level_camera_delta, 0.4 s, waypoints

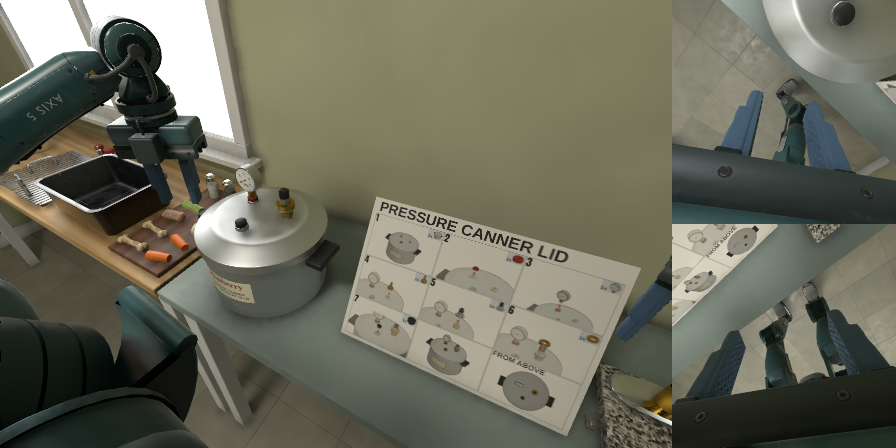R 312 263 141, 0 100 0, 60 0 -80, 75. L -251 269 422, 0 100 0, 100 0 0, 38. Base. Head 35 38. Camera 1418, 0 61 79, 100 0 0

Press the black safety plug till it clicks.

done
